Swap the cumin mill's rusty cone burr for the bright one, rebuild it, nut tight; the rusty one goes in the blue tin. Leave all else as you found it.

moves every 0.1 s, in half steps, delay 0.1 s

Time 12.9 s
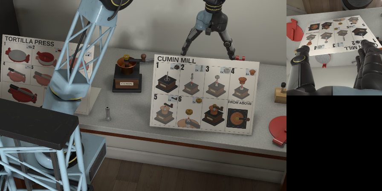C539 R561726591500600500405500533152t500408676i530590678m500590678r470590678e477624520

hold
Ri500503499r500503499
Ri500513494r500513494
Ri500520490r500520490
Ri500528482r500528482
Ri500522485r500522485
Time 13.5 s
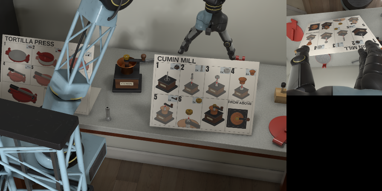C539 R561726591500600500405500533152t500408676i530605671m500590678r470605671e477624520

Ri500515489r500515489
Ri500507494r500507494
hold
Ri500501499r500501499
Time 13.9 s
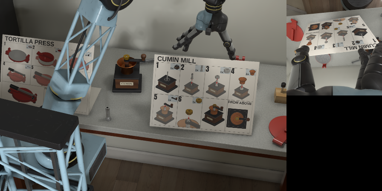C539 R561726591500600500405500533152t500407676i530623659m500590678r470623659e477624520

R488500508t500504500m500497500
R467500522500502500500t500507500m500493500
R444500539500504500500t500510500m500490500
R427498552500506500500t500511500m500490500
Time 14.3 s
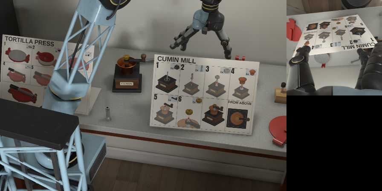C539 R557727594500600500406500534149t500412676i530622659m500585679r470622659e475623520

R419498558500506500500t500510499m500490499
R415500559500506500500t500508499m500490499
R417500559500508500500t500506499m500489499
R417500559500510500500t500506500m500489500
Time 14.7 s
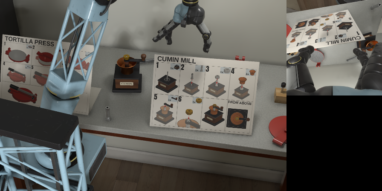C539 R540727606500600499407500538124t500424676i530623659m500571678r470623659e469621522

R417498559501510502500t500507500m500489500
R417498559501508502500t500508500m500489500
R417500559501508502500t500508500m500489500
R417500559500510500500t500509500m500494500
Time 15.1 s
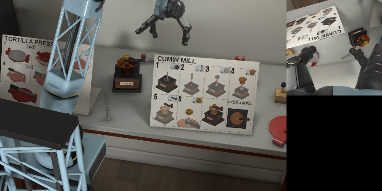C539 R522726618500600499410500544104t500431676i530623659m500558678r470623659e463621526

R417500559502510499500t500509500m500494500
R416500557502510501500t500509500
R416500557501510502500t500509500
R417500559501510502500t500498500m500498500
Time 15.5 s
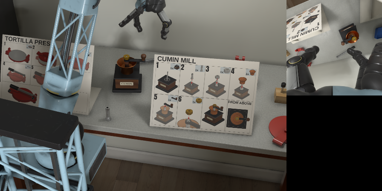C539 R505726630500600500414500551088t500440676i530623659m500552678r470623659e459621530

R417502559500508500500t500508500i500500499m500482498r500500499
R417500559500508500500t500499500i500502498m500499501r500502498
R420514556502508501500t500503500m500503501
R429538551502508501500t500502500m500504501
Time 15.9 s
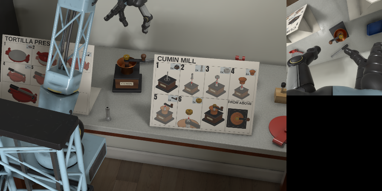C539 R487727642500600499418501557077t500444676i530620661m500544678r470620661e457622536

R450564535500506500500t500503500i500505496m500504500r500505496
R473584520500506500500t500503500
R490582507i500503497r500503497
R500564500i500501499r500501499
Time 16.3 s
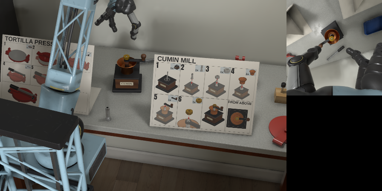C539 R478741649501600499421501561080t500446676i530624657m500549678r470624657e457625544

R499540498
R500518500
R500506500
hold
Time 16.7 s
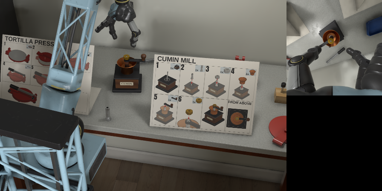C539 R478748649500600500421500561080t500447676i530625657m500550678r470625657e458627548

hold
hold
hold
R503510497500524500500t500502500m500498500
R506520492500548500500t500505500m500494500
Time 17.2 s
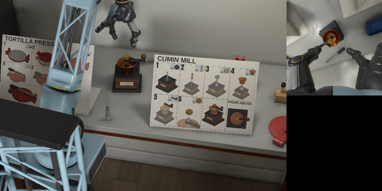C539 R478749649500600500422500562080t500447676i530625657m500550678r470625657e459627548

R509532489501562502500t500509500m500491500
R513538486501566502500t500511500m500489500
R511536488500564500500t500512500m500489500
R508528491500556500500t500512500m500488500
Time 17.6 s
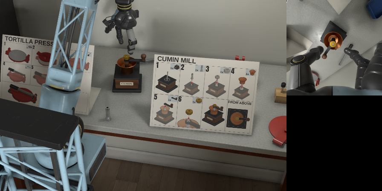C539 R479755647500600500452500588066t500454676i530625657m500542678r470625657e457628549

R503524495500534500500t500512500m500489500
R503528497t500506500m500495500
R502530499t500506500m500496500
R500526500t500504499i500499501m500494499r500499501
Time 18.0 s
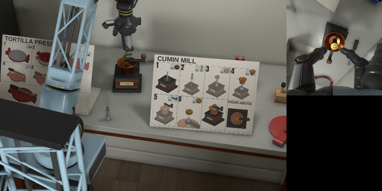C539 R481762646500600500477500597041t500466676i530625657m500530678r470625657e456629552

R498522499t500513496i500495504m500481494r500495504
R500520500t500503499i500499500m500497499r500499500
R500518500t500500501i500501499m500505501r500501499
R499516498t500496502m500510504
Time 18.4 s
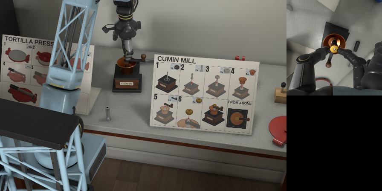C539 R480766646500600500477500597024t500474674i530622659m500520675r470622659e457630554

R500512500t500497501m500508502
Rm500502501
R500500500
Rm500499500
hold
R500500500
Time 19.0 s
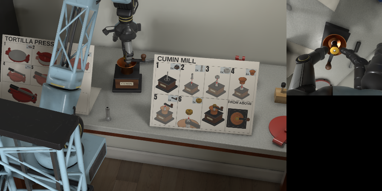C539 R481768646500600500477500597036t500470676i530625657m500529679r470625657e458631555

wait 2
Rt500503500m500495499
Rt500507500m500492499
R498498501t500510500m500489500
Rt500504499i500499501m500494498r500499501
R500498500500498500500t500512495i500495505m500479492r500495505
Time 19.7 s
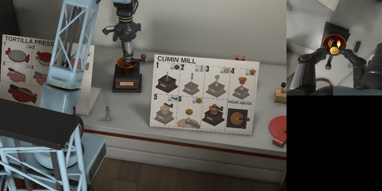C539 R480768646500600500477500597024t500476676i530625657m500523679r470625657e458631555

R500500500t500525488i500493506m500462479r500493506
Rt500533483i500493506m500451470r500493506
R499498498502492499500i500492506r500492506
R499498498502460499500t500533483i500492506m500451470r500492506
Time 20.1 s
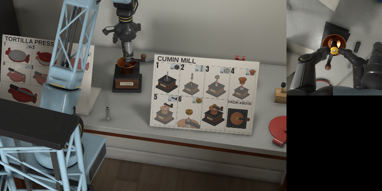C539 R480768646500600500476500597020t500477675i530619662m500521677r470619662e458631555

R499498498499428498500i500492506r500492506e528502490
R500498500499410498500i500492505r500492505
R500498500500406500500i500492505r500492505
R499498498500404500500
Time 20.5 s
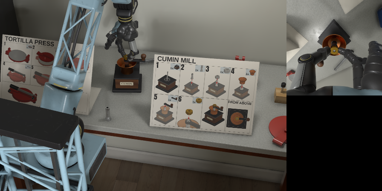C539 R480768646500600501430500572020t500478675i530608670m500521677r470608670e462631553

R499498498498404501500i500493504r500493504
R499496498499416498500
R502498499500450500500
Ri500496502r500496502
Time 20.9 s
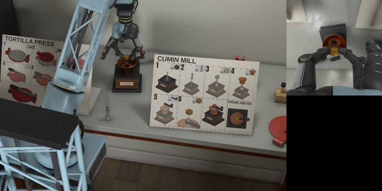C539 R480768646500600500401500516020t500478675i530601674m500521677r470601674e469633552

hold
R499498498
Rt500522491m500465484
R499496498499500498500t500505498i500501500m500491497r500501500
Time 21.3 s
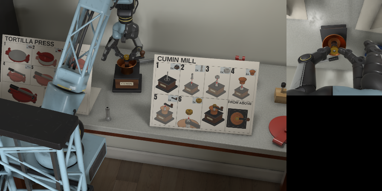C539 R480768646500600500401500514020t500478674i530598675m500521677r470598675e470633551

Rt500499500i500501499m500500501r500501499
R499496498500498500500m500500499
R501492498m500500499
R502476499500500500500t500500499m500500499
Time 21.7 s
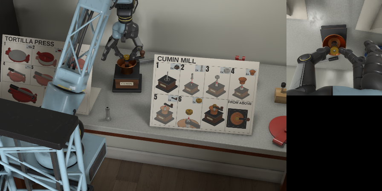C539 R480768646500600500401500513024t500475675i530599675m500523678r470599675e470633551

R500458500500502500500t500497500m500502500
R500448500t500492500i500511494m500507500r500511494
R500454500t500488501i500516491m500511500r500516491
R500474500t500486501i500516490m500513500r500516490
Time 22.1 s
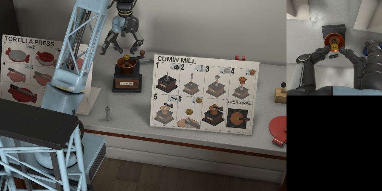C539 R480760646500600500401500514029t500473675i530601673m500525678r470601673e468630548

Rt500486501i500514490m500513501r500514490
Rt500486501i500509492m500513501r500509492
Ri500508493r500508493
Rt500494500m500505500
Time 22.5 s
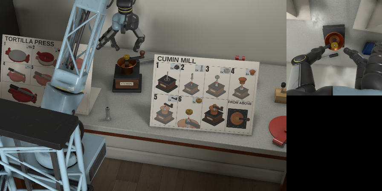C539 R480757646500600500401500514063t500456676i530620661m500542678r470620661e467629547

Rt500494501i500502498m500506501r500502498
Rt500482504i500495504m500517503r500494504
Rt500470504i500482512m500526503r500482512
Rt500462500i500475514m500537499r500475514
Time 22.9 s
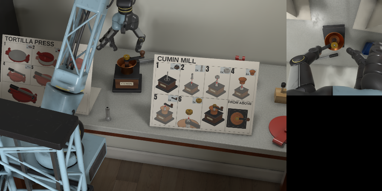C539 R480757646500600500401500514088t500444679i530615665m500555681r470614666e467629547

Ri500479510m500526497r500481509
Rt500484497m500519496
Rt500490497i500496501m500509498
hold
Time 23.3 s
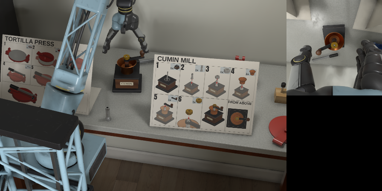C539 R480757646500600500401500514151t500413678i530591678m500587679r470591678e467630547

Rt500496498i500499500m500499500r500499500
Rt500503499i500495500m500494500r500496500
Rt500507499i500492500m500491500r500492500
Rt500509500i500490500m500490500r500490500
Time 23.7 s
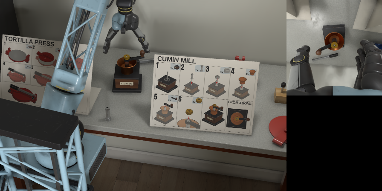C539 R480757646500600500401500514152t500410676i530587678m500586679r470588678e467629547

Rt500510500i500490500m500490500r500490500
Rt500509500i500490500m500490500r500490500
Rt500508500i500490500m500490500r500490500
Rt500507499i500489499m500489499r500489499
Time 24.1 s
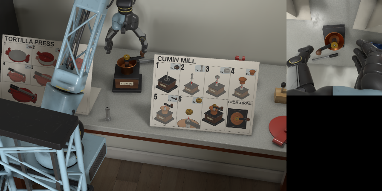C539 R480757646500600500401500514128t500422677i530574678m500573679r470575678e467629547

Rt500506500i500489500m500489500r500489500
Rt500507499i500489500m500489500r500489500
Rt500508499i500489500m500489500r500489500
Rt500509500i500489500m500489500r500488500
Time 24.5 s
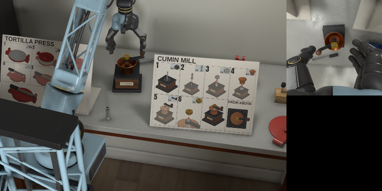C539 R480757646500600500401500514108t500429676i530561678m500560678r470562678e467629547

Rt500509500i500489500m500489500r500488500
Rt500510500i500488500m500489500r500488500
Rt500510500i500488500m500488500r500488500
Rt500510500i500488500m500488500r500488500
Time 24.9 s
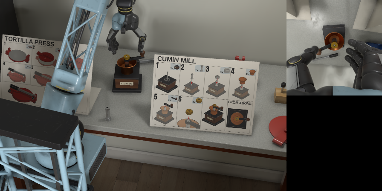C539 R480757646500600500401500514085t500439676i530548678m500547678r470548678e467630547

Rt500510500i500488500m500488500r500488500
Rt500510500i500488500m500488500r500488500
Rt500511500i500489500m500494500r500489500
Rt500511500i500495500m500495500r500495500
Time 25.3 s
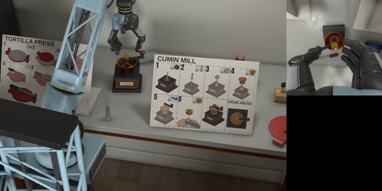C539 R480757646500600500401500514060t500450676i530534678m500533678r470534678e467630547

Rt500512500i500496500m500496500r500496500
Rt500512500
Rt500512500
Rt500506498i500496499m500496499r500496499
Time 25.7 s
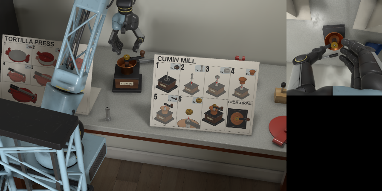C539 R480757646500600500401500514043t500463676i530529678m500529678r470529678e467629547

Rt500501500i500499500m500499500r500499500
Rt500502500
Rt500509498i500497499m500496499r500497499
Rt500500501i500501500m500501500r500501500
Rt500501500
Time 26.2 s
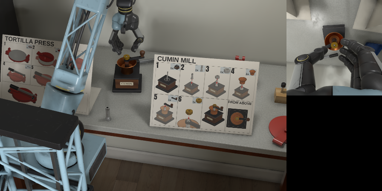C539 R480757646500600500401500514035t500469676i530527678m500527678r470527678e467630547

hold
hold
R500500500500522500500
R500502500500552500500
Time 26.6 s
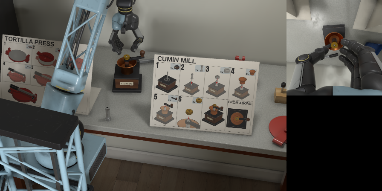C539 R480757646500600500401500514035t500470676i530528678m500528678r470527678e467629547

R498502501500572500500
R498500501500580500500
R500500500500586500500
R500500500500592500500
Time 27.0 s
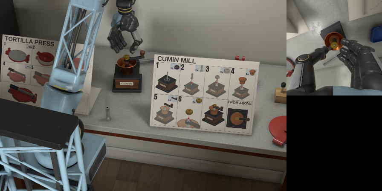C539 R480758646500600500418500557035t500470676i530528678m500528678r470528678e463629548

R502500499500594500500
R502500499500592500500
R500500500501592502500
R500500500501592502500
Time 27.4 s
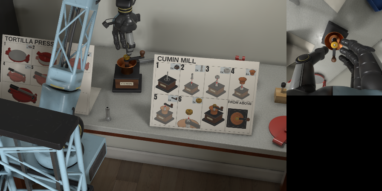C539 R480758646500600500464500593035t500470676i530528678m500528678r470528678e457628550

R500500500500592500500
R500500500500590500500
R500500500500590500500
R500502500500590500500
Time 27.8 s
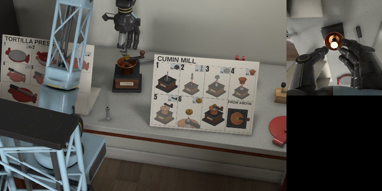C539 R480758646500600500538500593035t500470676i530528678m500528678r470528678e452627552

R500502500500590500500
R499500498500590500500
R499500498500592500500
R500500500500592500500
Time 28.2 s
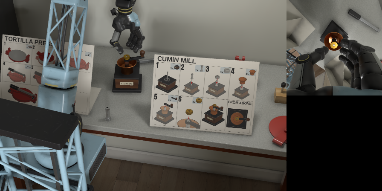C539 R480758646500600500587500549035t500470676i530528678m500528678r470528678e447627553

R500502500500592500500
R500500500500592500500
R500500500500592500500
R500500500500592500500
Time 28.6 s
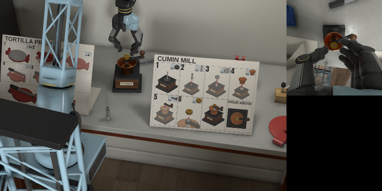C539 R481758646500600500599500483035t500470676i530528678m500528678r470528678e442628555

R500502500500590500500
R500500500500588500500
R500500500500582500500e485502504
R500500500500572500500
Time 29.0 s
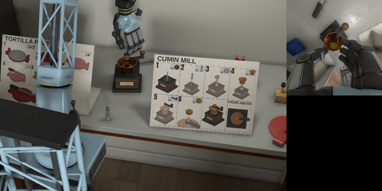C539 R481758646500600500567500426035t500470676i530528678m500528678r470528678e437628557

R500508500500546500500
R500520500
R500528500
R502526499
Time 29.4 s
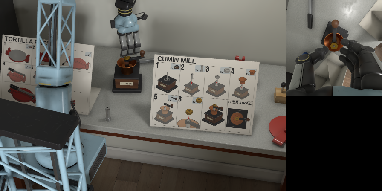C539 R480760646500600500537500407035t500470676i530528678m500528678r470528678e435629559

R500522500
R498520501
R500518500
R500514500
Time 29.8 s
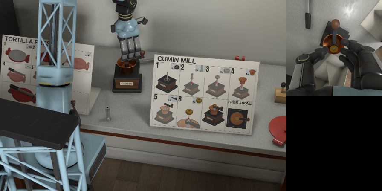C539 R481765646500600500538500407035t500470676i530528678m500528678r470528678e435631562

R500510500
R500506500
hold
hold
